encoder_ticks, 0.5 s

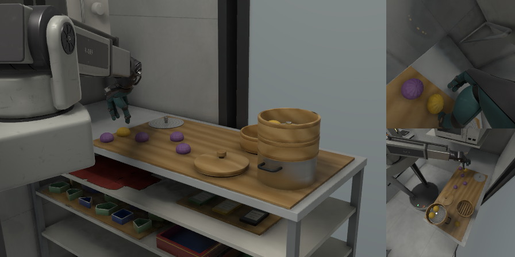R joints -44 75 167 30 -46 -70, 521 549 74, 22 2 -98, -8 100 0, 57, tips 15 11 122, 24 84 123, 7 84 123, -9 32 78, -18 32 70. Torso joints 697. Base. Camera -195 -826 523, 57 76 -31, 79 -61 -2
1549,2906,167,2385,1526,1252,57,15,11,122,24,84,123,7,84,123,-9,32,78,-18,32,70,697,0,0,2048

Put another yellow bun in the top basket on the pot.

1553,2872,179,2405,1553,1223,56,15,12,122,24,84,123,7,82,123,-9,32,78,-18,32,71,697,0,0,2048
